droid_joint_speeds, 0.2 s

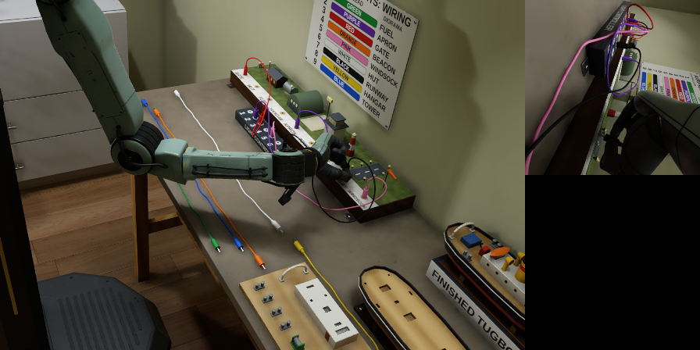R joints 37 16 85 66 -66 -139, 702 -225 71, 87 -23 -43, 30 95 9, 0, tips 25 43 128, 24 67 131, 8 54 76, -13 52 68. Torso joints 614. Base. Camera -91 -1141 916, 41 69 -60, 89 -44 10

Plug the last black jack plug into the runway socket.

[0.00, -0.03, 0.05, -0.01, -0.01, 0.03, 1.00, 0.000, 0.000, 0.000, 0.000, 0.000, 0.000, 0.000, 0.000, 0.000, 0.000, 0.000, 0.000, 0.000, 0.000, 0.000, 0.00]
